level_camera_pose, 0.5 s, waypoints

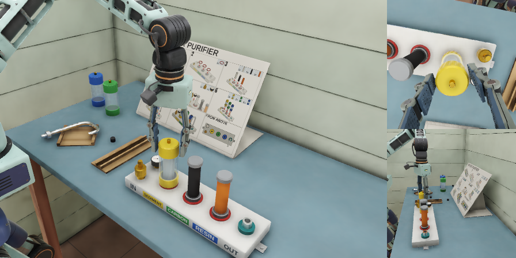R -41 474 695, 0 100 0, -97 0 23, 60. Base. Camera 1471, 2 52 85, 100 -4 0
R490618424500600500403500523060 B500500500

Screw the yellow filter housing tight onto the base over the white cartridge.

R490618424500600500401500484064
